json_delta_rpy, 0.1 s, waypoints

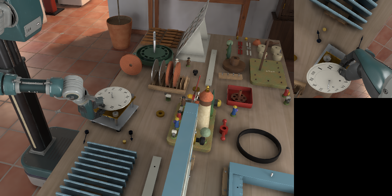R 540 -234 912, 18 87 -46, -14 -44 -89, 1, tips 15 40 124, 24 56 126, 7 57 126, -10 43 56, -22 42 51. Base. Camera 952 -995 1622, -21 76 -62, 97 25 -2

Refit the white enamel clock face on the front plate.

{"arm": {"position": {"x": -0.3, "y": 0.7, "z": -0.8}, "rotation": {"roll": -0.1, "pitch": 0.0, "yaw": 0.0}, "grip": 0.10, "thumb": {"thumb_x": 0.0, "thumb_y": -6.0, "thumb_z": 0.0}, "index": {"index_x": 0.0, "index_y": 5.0, "index_z": 0.0}, "middle": {"middle_x": 0.0, "middle_y": 5.0, "middle_z": -1.0}, "ring": {"ring_x": -0.1, "ring_y": -0.6, "ring_z": 0.2}, "little": {"little_x": 0.7, "little_y": -0.8, "little_z": 0.4}}, "base": {"forward": 0.0, "left": 0.2, "turn_left": 0.0}}
